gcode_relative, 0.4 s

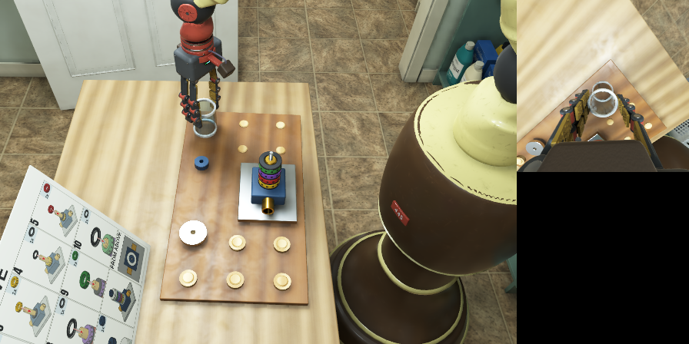R 547 -353 91, -1 1 -100, -91 -42 1, 54. Camera 777 374 864, -28 -53 -80, -91 42 4

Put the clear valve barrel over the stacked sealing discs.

G91 G1 X-1.7 Y3.6 Z78.9 A0.0 B0.0 C0.0 S45.1
